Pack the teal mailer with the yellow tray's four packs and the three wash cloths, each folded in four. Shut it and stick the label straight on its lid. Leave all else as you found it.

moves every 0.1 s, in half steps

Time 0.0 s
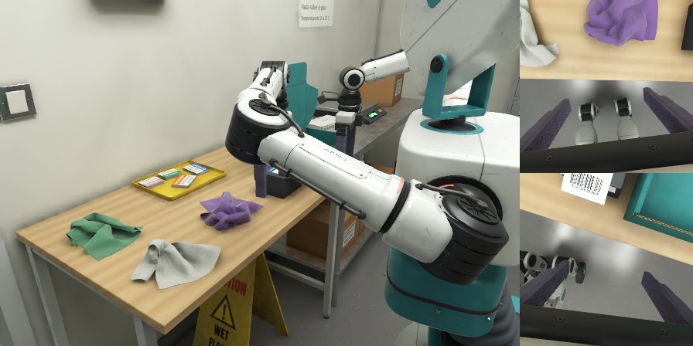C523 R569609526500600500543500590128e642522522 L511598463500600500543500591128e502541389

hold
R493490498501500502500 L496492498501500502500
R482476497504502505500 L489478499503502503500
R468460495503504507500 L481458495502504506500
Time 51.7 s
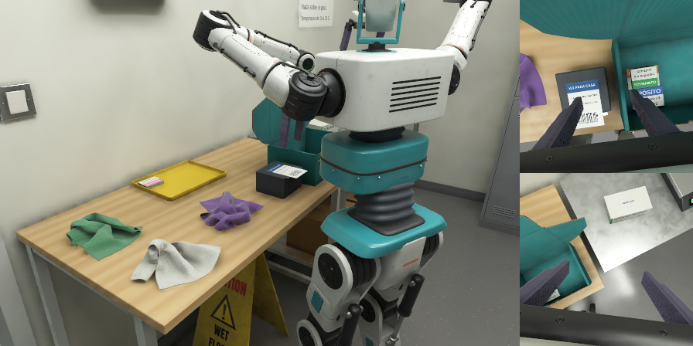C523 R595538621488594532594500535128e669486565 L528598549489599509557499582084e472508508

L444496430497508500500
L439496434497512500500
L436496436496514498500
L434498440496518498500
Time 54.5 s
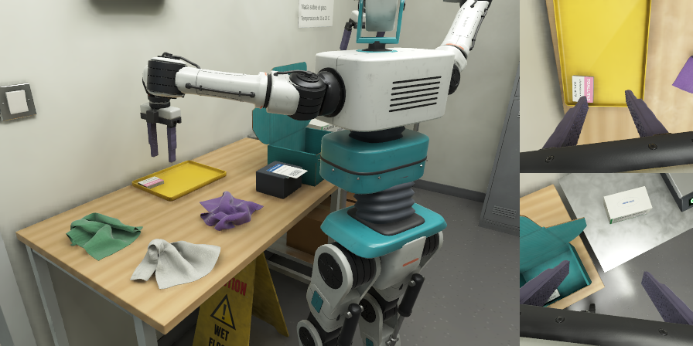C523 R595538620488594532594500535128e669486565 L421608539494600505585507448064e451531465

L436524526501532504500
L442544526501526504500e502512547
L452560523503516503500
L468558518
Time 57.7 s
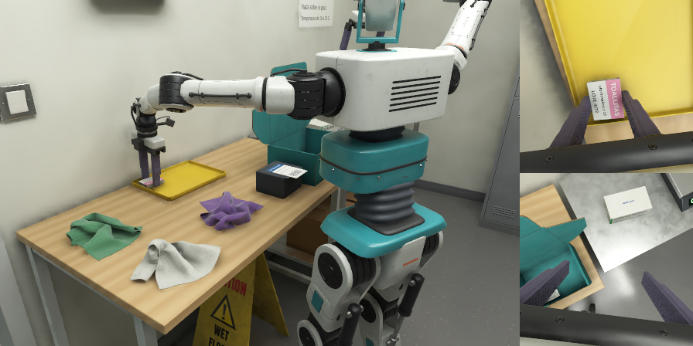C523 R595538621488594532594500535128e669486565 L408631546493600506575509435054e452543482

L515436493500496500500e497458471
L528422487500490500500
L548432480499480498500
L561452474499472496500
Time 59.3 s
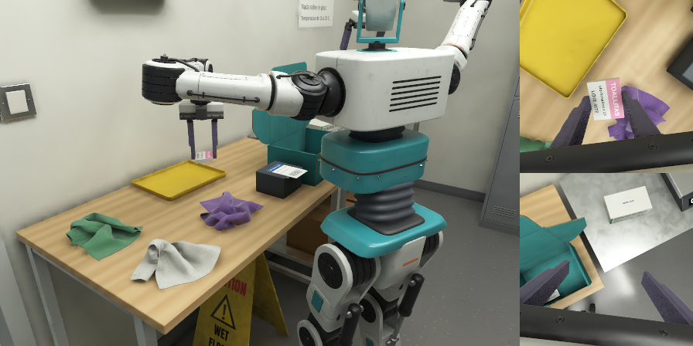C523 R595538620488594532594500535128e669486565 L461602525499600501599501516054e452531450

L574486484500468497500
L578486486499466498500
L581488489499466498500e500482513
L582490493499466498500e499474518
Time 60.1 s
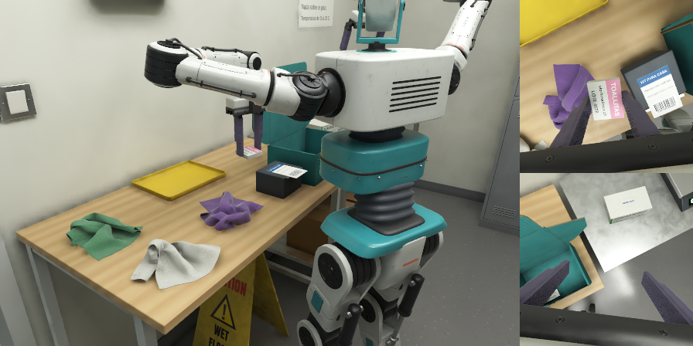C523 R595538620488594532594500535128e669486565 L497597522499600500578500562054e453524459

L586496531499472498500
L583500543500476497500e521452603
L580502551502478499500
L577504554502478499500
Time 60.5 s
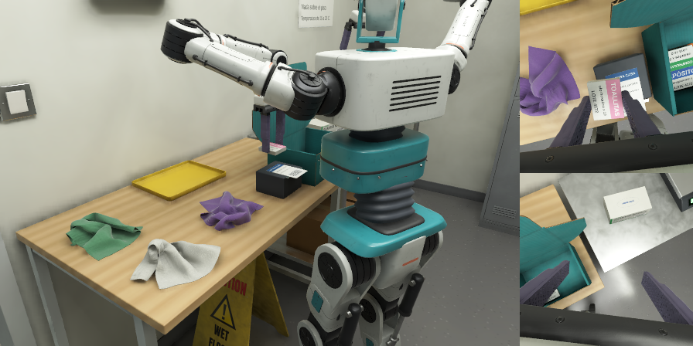C523 R595538620488594532594500535128e669486565 L515597531499600500566501575054e458513482

L575504558500482497500
L573502562500486497500
L570504565502490499500e554484587
L568504569502492499500e555488579
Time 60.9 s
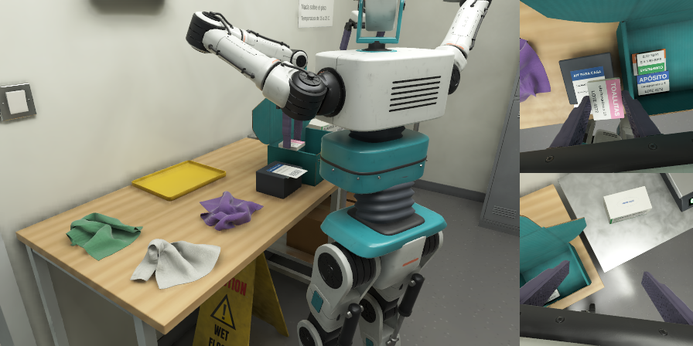C523 R595538621488594532594500535128e669486565 L529598542499600499558501581054e469509504

L562502571e557498575
L560504572e558506569
L560508572e556512563
L558518566e558518559
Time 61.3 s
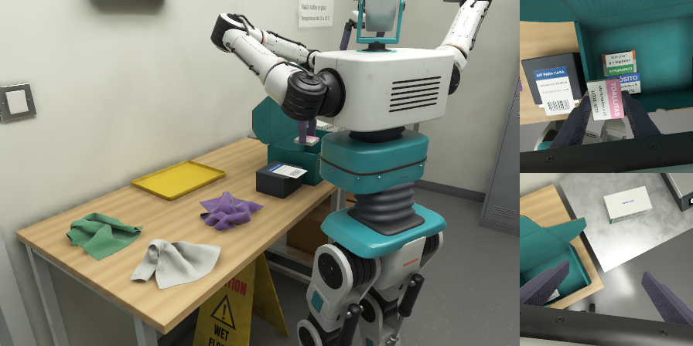C523 R595538620488594532594500535128e669486565 L545599560500600499557501582054e482510520

L545542553e548526551
L533566538
L518582519
L507588505
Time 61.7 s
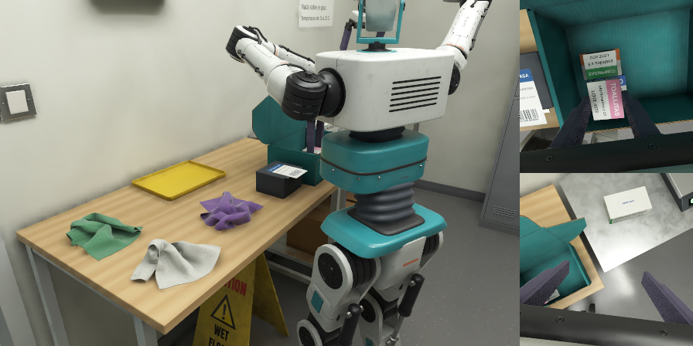C523 R595538621488594532594500535128e669486564 L551614566500600499557501582054e492518530

L500574500
L500552500
L502526499
hold
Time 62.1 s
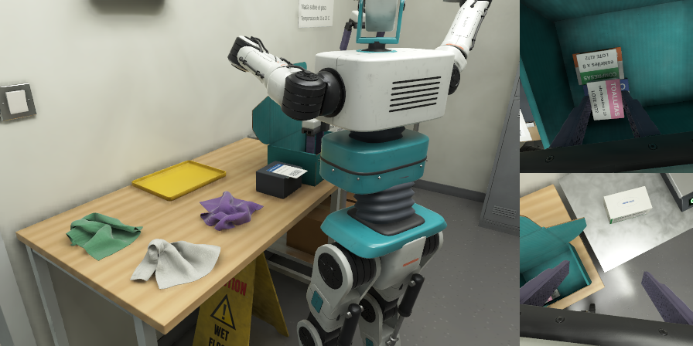C523 R595538621488594532594500535128e669486565 L551624566500600500557500582054e493525533

L499500498
hold
hold
hold
L489498506e497494497
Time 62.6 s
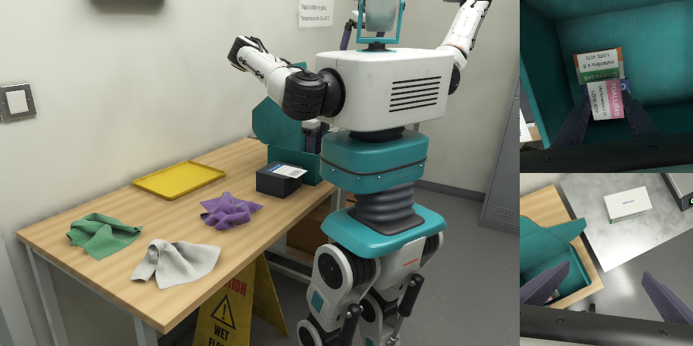C523 R595538620488594532594500535128e669486565 L551624566500600500557500582054e492525532

L476498514
L462498523
L454500526
L461506521
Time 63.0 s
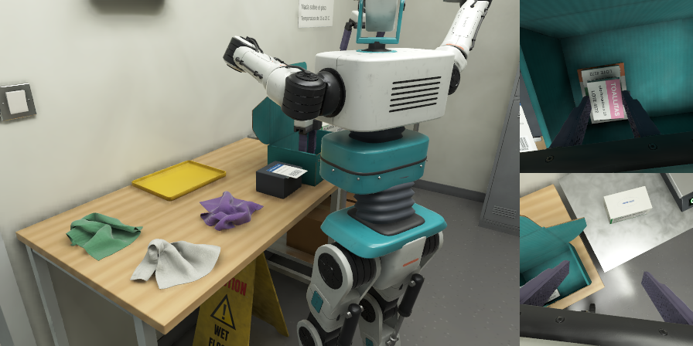C523 R595538620488594532594500535128e669486565 L544624571500600500557500582054e489525530

L474514513
L485516507
L491512505
L497506503
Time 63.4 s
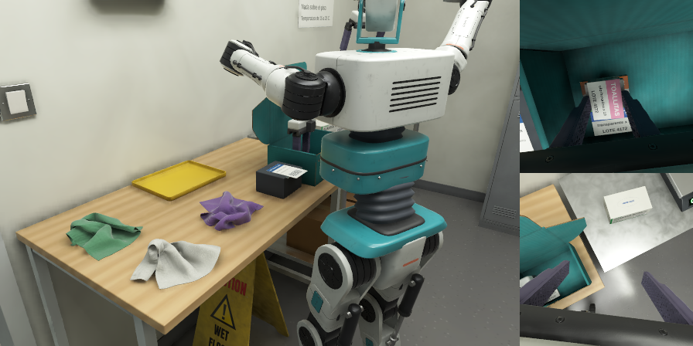C523 R595538620488594532594500535128e669486565 L540627573500600500557500582054e487527530

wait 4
L502502499
hold
hold
L502502499500500500516
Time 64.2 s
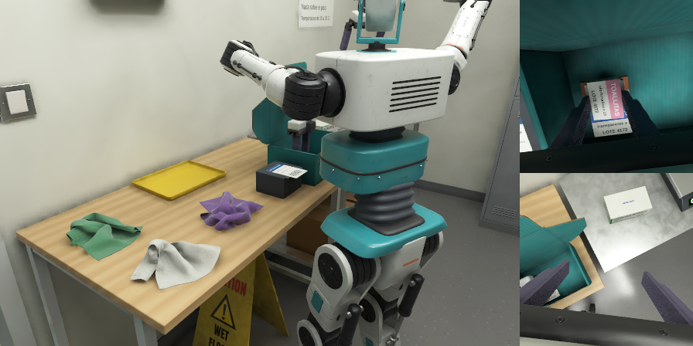C523 R595538620488594532594500535128e669486565 L540627573500600500557500582054e487527530

hold
hold
hold
hold
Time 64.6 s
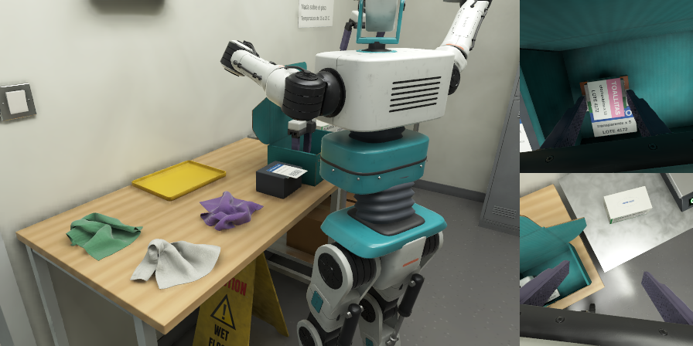C523 R595538620488594532594500535128e669486565 L540627572500600500557500582070e487527530

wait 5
L498498501
hold
hold
hold
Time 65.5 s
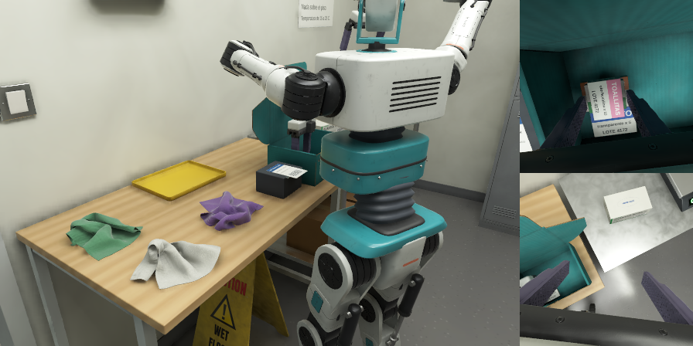C523 R595538620488594532594500535128e669486565 L540627573500600500557500582070e487527530

L502480499
L502456499e498472491
L503432497e496458485
L503416495e495452481
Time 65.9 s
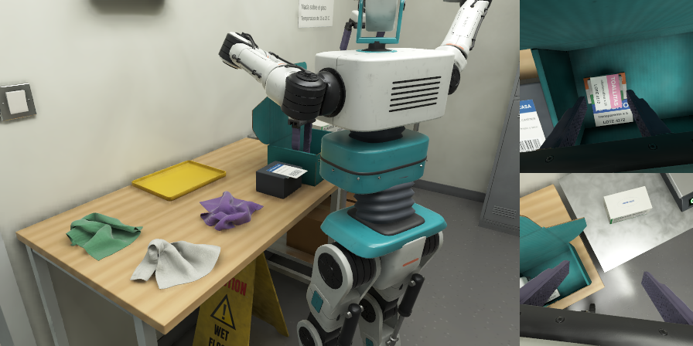C523 R595538620488594532594500535128e669486565 L540618572500600500557500582070e487522528

L498408488e490452475
L492412478e484454467
L483424460e472456456
L472438443e462462446
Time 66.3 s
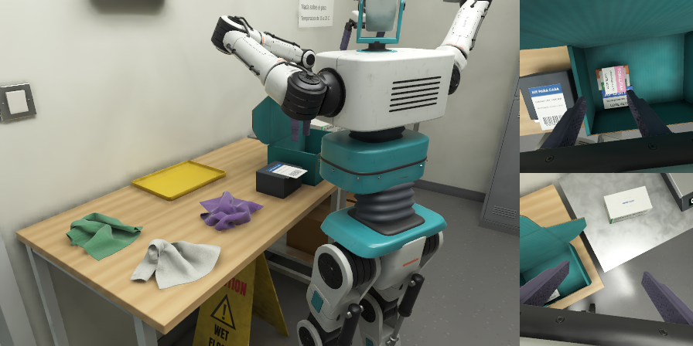C523 R595538621488594532594500535128e669486565 L538597565500600501557500582070e483511521

L462452430e454470437
L458462426e451478429
L456466425e451484426
L451468426497502500497e452490421
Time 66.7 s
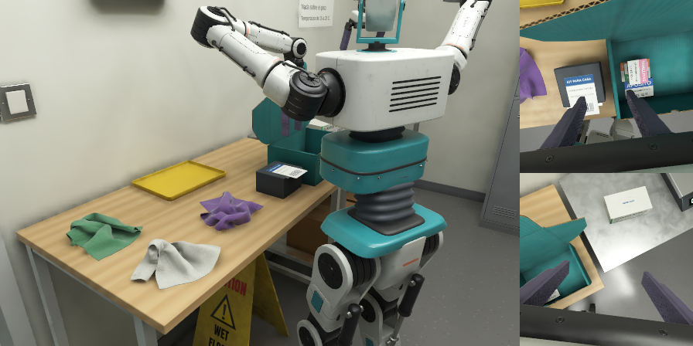C523 R595538620488594532594500535128e669486565 L528588549500600501557499582070e472506505

L444470430497504500496e452498415
L437472435498506501500e454506411
L432472441498508501500e457514409
L428474445498510501497e463522406
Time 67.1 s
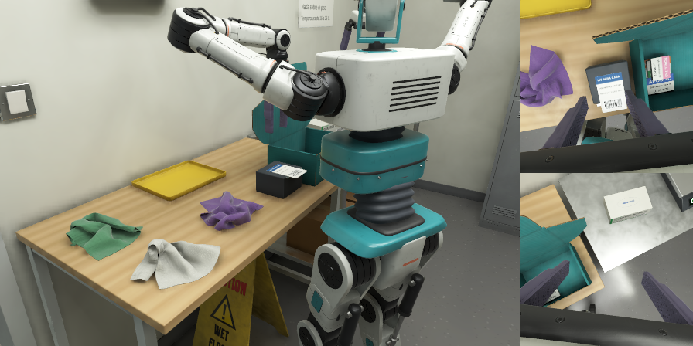C523 R595538620488594532594500535128e669486565 L516583537500600501560499580066e461507485

L425474448498512501500e469526407
L423474449498512501500e476532409
L422474450498510501500e483536411
L424476450497510500497e489538419
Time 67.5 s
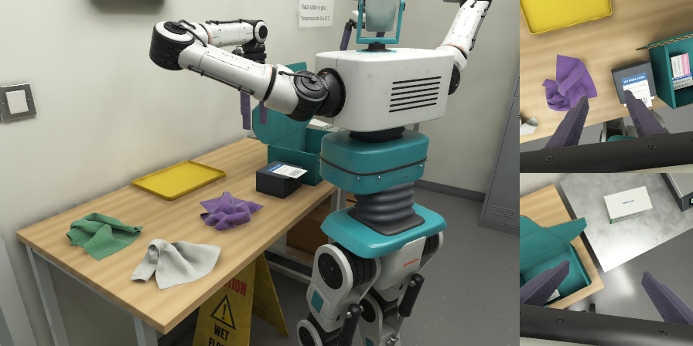C523 R595538620488594532594500535128e669486565 L499577526500600501567499574063e455515464

L439480459497508500496
L456486474498506501500
L474492487
L492498496
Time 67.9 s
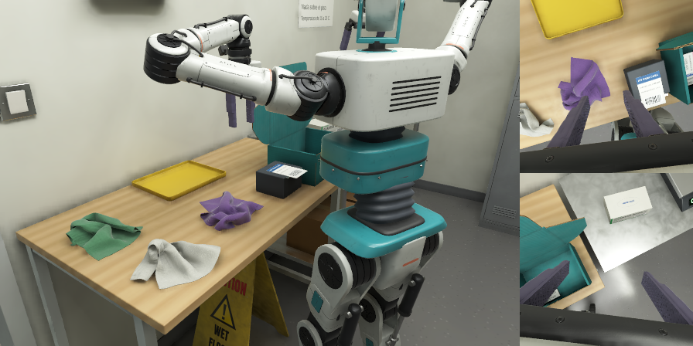C523 R595538620488594532594500535128e669486565 L489573519501600501570499571059e454520454

hold
hold
hold
R503500500
R512500503500502500500
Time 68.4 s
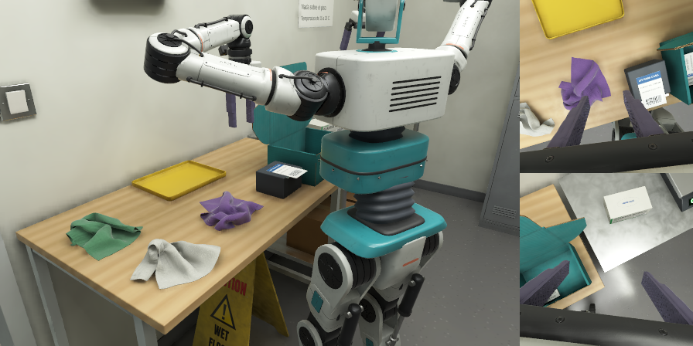C523 R595538621488594532594500535128e669486565 L489574519500600500570500571059e454520454

R527500504498506501500
R538502506498510504500 L500500500
R549504507498512504500e534516485
R559508506497514503500e539518482
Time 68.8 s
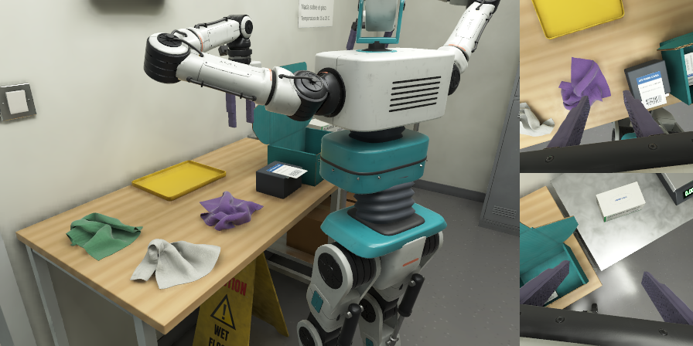C523 R601539621488594532595502530128e675489563 L489574519500600500570500571059e454520454

R565512504494514505500e545526482
R570520501493516508500e550536483
R570528495491516508500e553544483
R567536490489514509500e552550484
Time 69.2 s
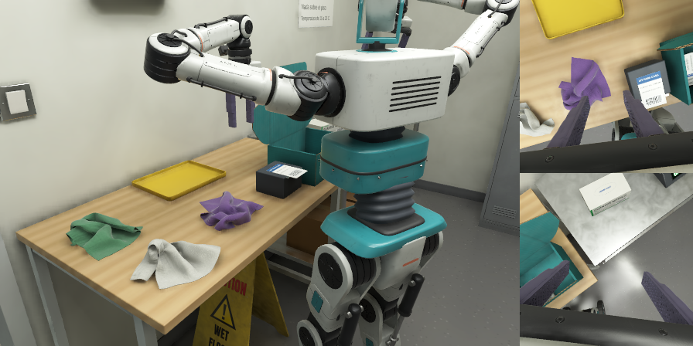C523 R616542622486595529598508519128e686497559 L489574519500600500570500571059e454520454

R558546486488512510500e550558488
R548554480485510510500e546566494
R534560475483506511500e538572500
R519564472482502509500e532578508
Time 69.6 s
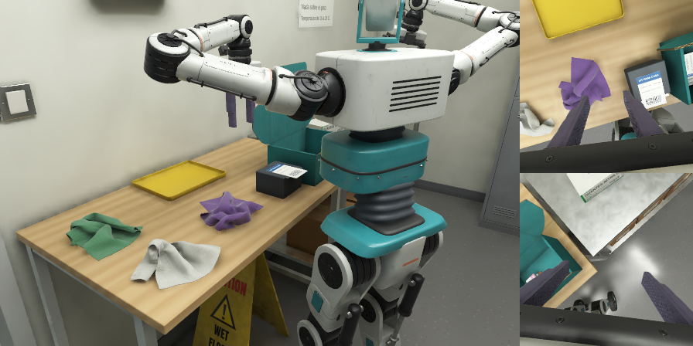C523 R628553618480596521598518509128e697512557 L489574519500600500570500571059e454520454

R501568466482496509500e523580515
R483568463482490509500e513580523
R467564459481486508500e501576533
R455558457484482505500e491578543
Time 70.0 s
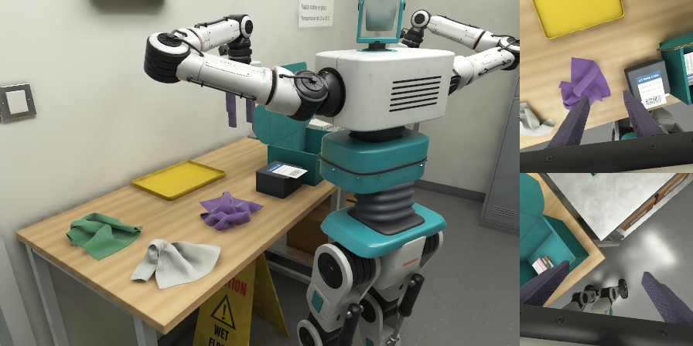C523 R626567610471596507595528511128e700530562 L489573519500600500570500571059e454520454

R447552453487476503500e479574548
R438542452490472500500e470564555
R438536452493470498500e459552558 Le502494499
R438528452496468495500e452536559
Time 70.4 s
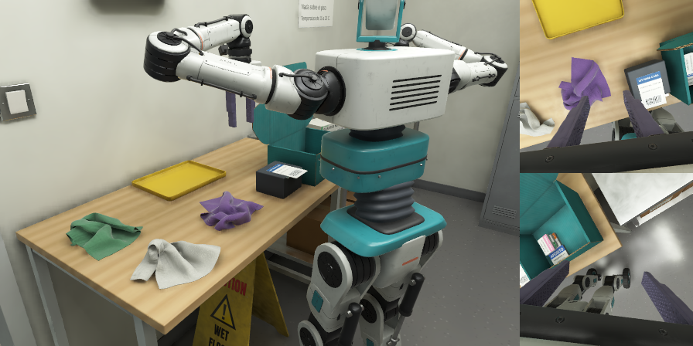C523 R612579599470595491591531528128e694544573 L489574519500600500570500571059e454519454

R441520452501466494500e448526557
R447514456504466492500e446514554
R456510461505468491500e445506549
R464508465508470488500e444494545
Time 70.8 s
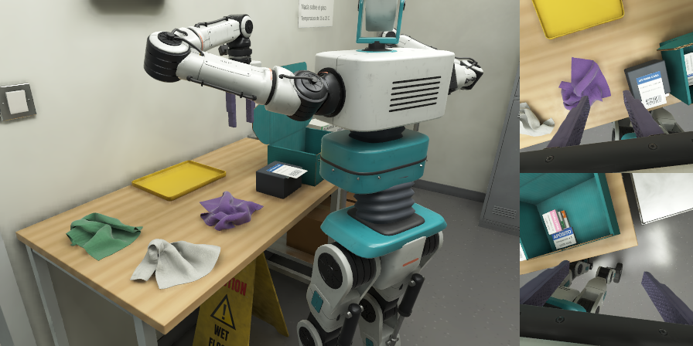C523 R600583589480597487582524551128e681548586 L489573519500600500570500571059e454519454

R472506471510472487500e447488540
R477504475511474488500e454482532
R484504480511478488500e457482527
R487502484511480488500e460478524
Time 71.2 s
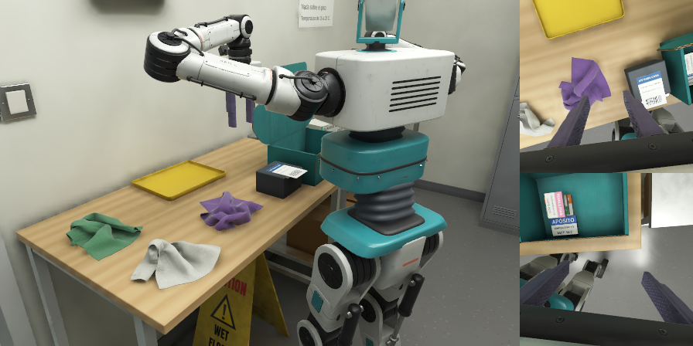C523 R595584584491599491573513567128e670544594 L489573519500600500570500571059e454519454

R491500489511484491500e467480516
R495500494509488492500e478482510
R498500494506492495500e482484507
R497500497505494496500
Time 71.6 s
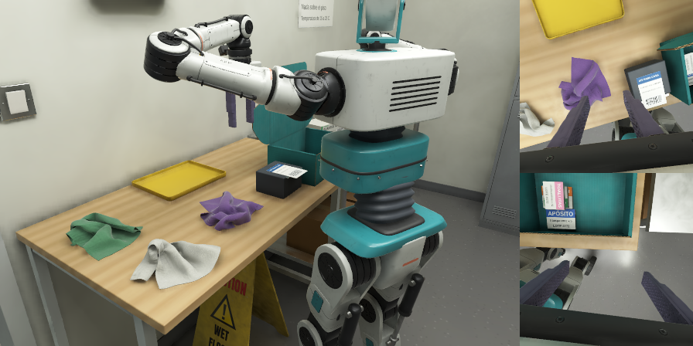C523 R594584582499600499566502575128e664540597 L489574519500600500570500571059e454519454

hold
R500500500
hold
hold
hold
